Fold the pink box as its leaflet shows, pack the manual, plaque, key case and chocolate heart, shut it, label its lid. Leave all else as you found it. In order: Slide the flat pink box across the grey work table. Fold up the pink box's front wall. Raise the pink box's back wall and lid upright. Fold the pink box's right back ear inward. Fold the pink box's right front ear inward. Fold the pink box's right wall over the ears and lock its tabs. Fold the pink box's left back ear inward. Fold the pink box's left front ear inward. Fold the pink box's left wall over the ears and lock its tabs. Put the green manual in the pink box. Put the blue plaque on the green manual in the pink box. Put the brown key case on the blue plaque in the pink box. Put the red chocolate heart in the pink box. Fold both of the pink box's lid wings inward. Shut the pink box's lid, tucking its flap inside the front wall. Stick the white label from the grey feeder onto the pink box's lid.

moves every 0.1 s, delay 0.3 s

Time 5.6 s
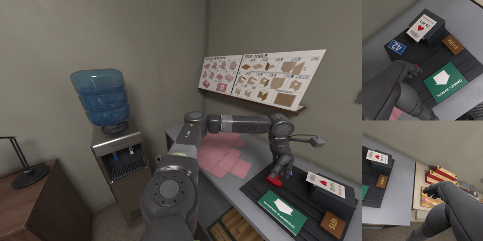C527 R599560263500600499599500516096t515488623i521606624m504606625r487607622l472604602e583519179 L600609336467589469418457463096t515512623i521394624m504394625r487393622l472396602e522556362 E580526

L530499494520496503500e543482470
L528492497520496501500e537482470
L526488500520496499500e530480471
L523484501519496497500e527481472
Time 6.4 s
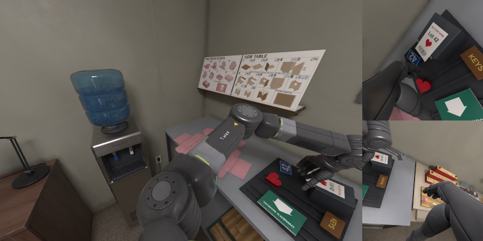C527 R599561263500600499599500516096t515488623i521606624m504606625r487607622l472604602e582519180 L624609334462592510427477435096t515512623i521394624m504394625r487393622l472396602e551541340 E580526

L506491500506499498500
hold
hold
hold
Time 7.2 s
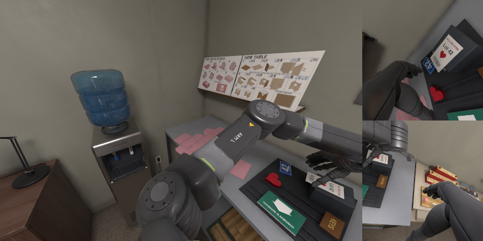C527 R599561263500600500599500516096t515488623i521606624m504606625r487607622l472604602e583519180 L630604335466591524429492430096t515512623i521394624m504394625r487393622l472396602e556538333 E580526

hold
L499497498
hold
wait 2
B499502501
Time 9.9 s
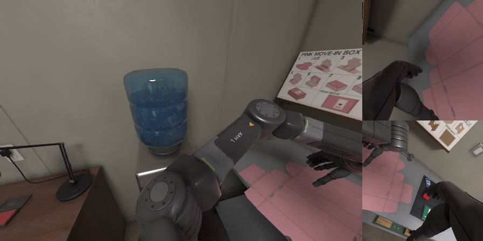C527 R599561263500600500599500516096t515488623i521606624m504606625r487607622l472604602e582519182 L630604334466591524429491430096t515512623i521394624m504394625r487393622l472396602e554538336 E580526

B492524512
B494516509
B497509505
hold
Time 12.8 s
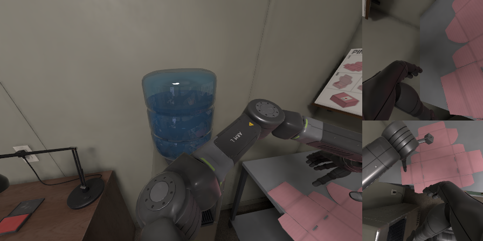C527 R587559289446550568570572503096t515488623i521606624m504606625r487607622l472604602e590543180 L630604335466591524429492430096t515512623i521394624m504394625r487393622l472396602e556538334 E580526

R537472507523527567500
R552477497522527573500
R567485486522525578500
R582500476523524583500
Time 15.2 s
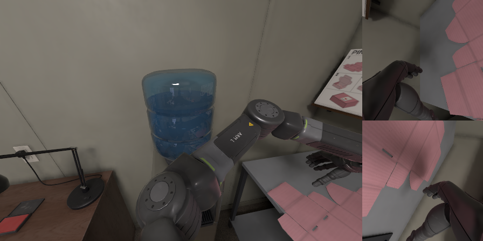C527 R686620246566566465525525594096t515488623i521606624m504606625r487607622l472604602e587574196 L629604335466591524429492430096t515512623i521394624m504394625r487393622l472396602e555538334 E580526

R488508484517520519500
R488505488514517516500
R489503490512513513500
R491501493509510510500
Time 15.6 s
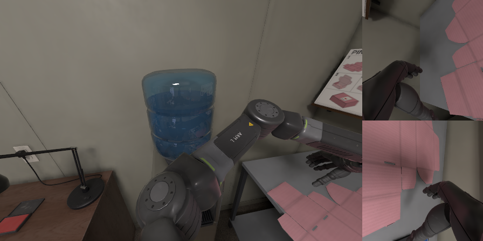C527 R681626239532590470547513587096t515488623i521606624m504606625r487607622l472604602e587570198 L629604335466591524429491430096t515512623i521394624m504394625r487393622l472396602e555538334 E580526

R493501495507508508500
R495500497504505505500
Re499496502
R497498498
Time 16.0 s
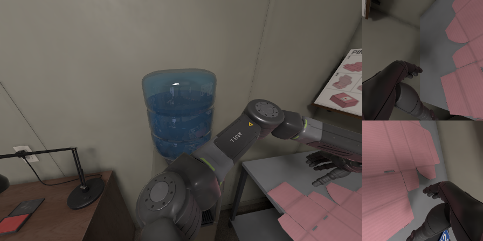C527 R678628236513597479558509581096t515488623i521606624m504606625r487607622l472604602e587569198 L629604335466591524429492430096t515512623i521394624m504394625r487393622l472396602e555538334 E580526

Re501502497
hold
hold
E495501
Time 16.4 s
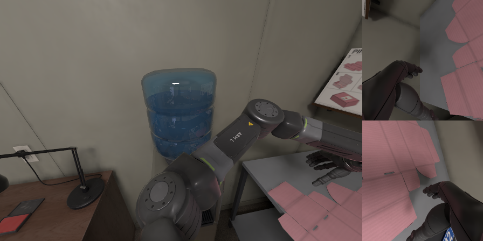C527 R677628236511597480559509580096t515488623i521606624m504606625r487607622l472604602e587568198 L629603335466591524429491430096t515512623i521394624m504394625r487393622l472396602e555538334 E580526

E479504
E452510
E420516
R498498498 E390522
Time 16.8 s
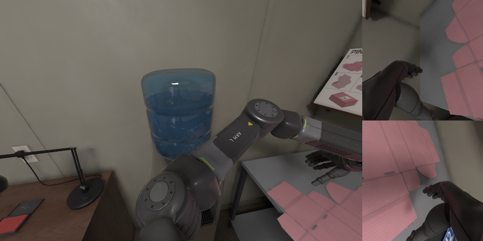C527 R677628238511597481559509580096t515488623i521606624m504606625r487607622l472604602e588568199 L628603336466591523429491430096t515512623i521394624m504394625r487393622l472396602e554538334 E579526

E365527
E346531
E335533
E333533
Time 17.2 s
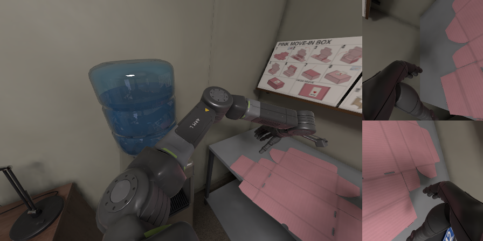C533 R660626309518597487522509597096t515488623i521606624m504606625r487607622l472604602e593566238 L576602380459591508463491407096t515512623i521394624m504394625r487393622l472396602e508536349 E556531

E341531
E356529
E379524
E408518
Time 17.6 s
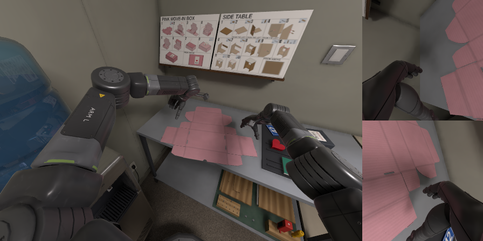C542 R572623396523597502454509588096t515488623i521606624m504606625r487607622l472604602e566563299 L462599396464591480531491405096t515512623i521394624m504394625r487393622l472396602e431533329 E516539

E442512
hold
hold
hold
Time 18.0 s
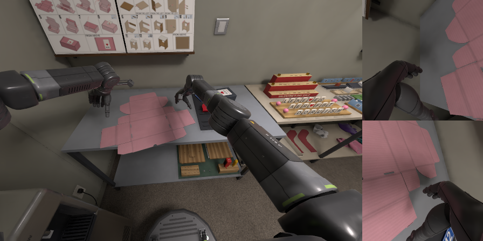C547 R494622413520597511420509560096t515488623i521606624m504606625r487607622l472604602e531562323 L395597366476591466569491428096t515512623i521394624m504394625r487393622l472396602e396532291 E490544

hold
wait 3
B505496498
B513489494
B520483490
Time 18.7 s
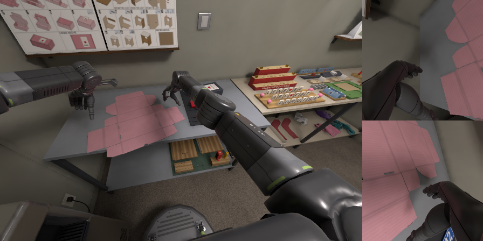C547 R487622413519597512418509557096t515488623i521606624m504606625r487607622l472604602e528561324 L390597362478591465572491431096t515512623i521394624m504394625r487393622l472396602e394532287 E488544

B520484490
hold
hold
hold
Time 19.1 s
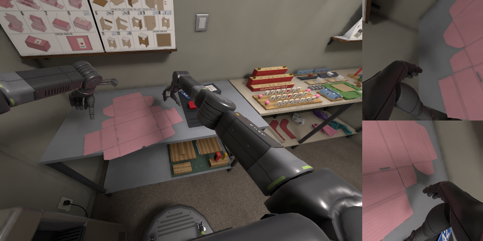C547 R488622413519597512418509557096t515488623i521606624m504606625r487607622l472604602e529562326 L391597362478591465572491431096t515512623i521394624m504394625r487393622l472396602e395532290 E488544

hold
hold
hold
hold
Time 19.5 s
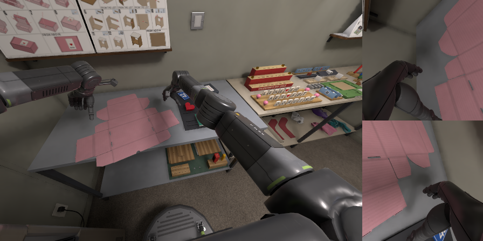C547 R487621413519597512418509557096t515488623i521606624m504606625r487607622l472604602e528561324 L390597361478591466572492431096t515512623i521394624m504394625r487393622l472396602e393531287 E488544

hold
hold
hold
hold
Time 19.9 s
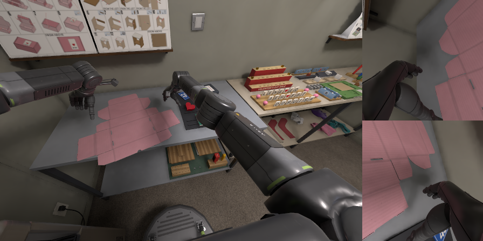C547 R487622413519597512418509557096t515488623i521606624m504606625r487607622l472604602e527561324 L390597362477591465572491431096t515512623i521394624m504394625r487393622l472396602e393532287 E488544

R496507492 L499510498t500498501i500502501m500503500r500503500l500502501
R490516485500501500500 L497521497499499501500t500496501i500505501m500505500r500505500l500503502
R485524480500502500500 L495530495499498501500t500496501m500505500r500505500
R483525478 L494532495499498501500t500496501i500503501m500501500r500504500l500502501
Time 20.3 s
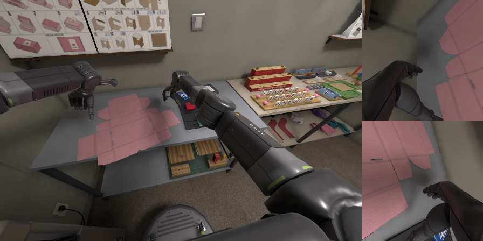C547 R487622413519597512418509557096t515488623i521606624m504606625r487607622l472604602e529562325 L390597362478591465572492431096t515512623i521394624m504394625r487393622l472396602e393532288 E488544

R484523481500501501500 L493534494499498501500t500492502i500503501m500501500l500502501
R489520485500501501500 L493535493499498501500t500498500i500502500m500502500e502518505
R495516492 L494535494500498501500t500495501i500502500m500502500e503517505
R499514496 L494535494500498501500t500491501i500504500m500503500e503519505
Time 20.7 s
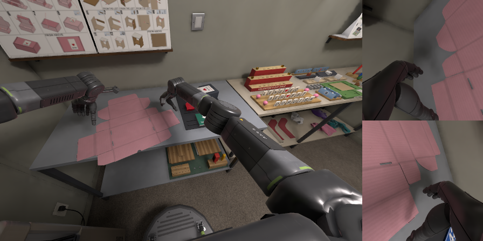C547 R480631406519597512419509558096t515488623i521606624m504606625r487607622l472604602e535572324 L387609360477590464574491433094t515507624i521399626m504398625r488399622l472399604e393539288 E488544

R501508498 L493535494499498501500t500502499i500499499m500501500e504521505
R501503498 L493534494499498501500
L495530495
L498523497500499500500i500499500
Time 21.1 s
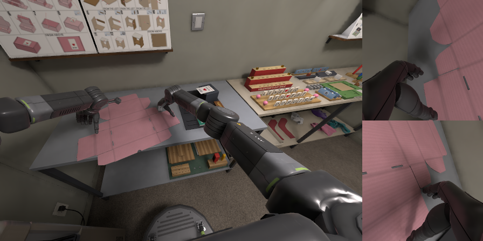C547 R478637403519598512420509559096t515488623i521606624m504606625r487607622l472604602e534574323 L385622358477590462575492435085t515501625i521402626m504400625r488400622l472400605e393544290 E488544

L499515499t500501500
L501512500
L501508500
hold
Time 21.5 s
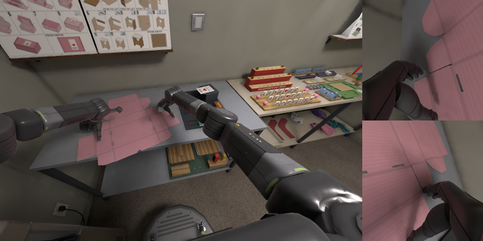C547 R478638404519598512420508559096t515488623i521606624m504606625r487607622l472604602e534575323 L382635357478589460577491437090t515505624i521401625m504401625r488400622l472400605e395553291 E488544

hold
R501500499
Li502500500
hold
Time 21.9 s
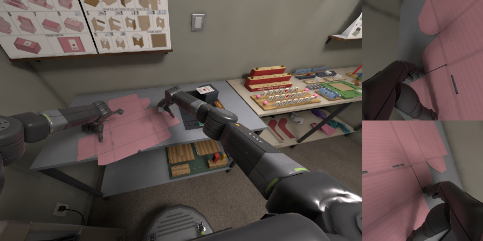C547 R477638404518598512420508559096t515488623i521606624m504607625r487607622l472604602e533575323 L382638357478589461577492437090t515506624i520401625m504401625r488400622l472400605e395554292 E488544

L501501498i503499500
R501499496 L503500497
R500498492 L505499496i503499501
R503498487500502499500 L505499494499501500500i503500501
R506498483500503499500m501499500 L505499493500503500500i503502501
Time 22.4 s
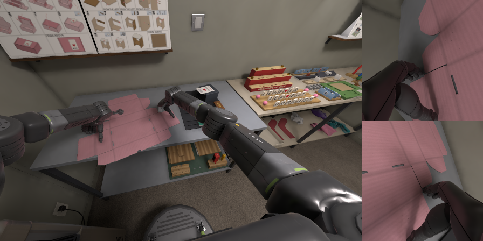C547 R477638404518598512420508559096t515488623i521606624m504607625r487607622l472604602e534575323 L382638357477589461577492437090t515506624i520401625m504401625r488400622l472400605e395554292 E488544

R511498475500505500500i501499500 L504499491500505499500
R514498467500507500500 L504499489499507499500i502505501
R515499462500508500500e542506500 L504500487499508499500
R514499462499508500500m499500500 L505500487499508500500i501506501e487501488
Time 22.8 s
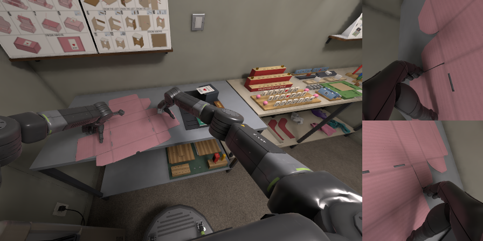C547 R479638399520597512421509561096t515488623i521606624m504606625r487607622l472604602e545578324 L384638355476589462576493435092t515506624i522397625m504401625r488400622l472400605e393553290 E488544

R513499462499507500500 L504500487499508500500
R512499462499507500500 L505500487499508499500i500505501
R512499463499508500500 L505500487499508499500
R512500464499508500500 L505500488499507499500
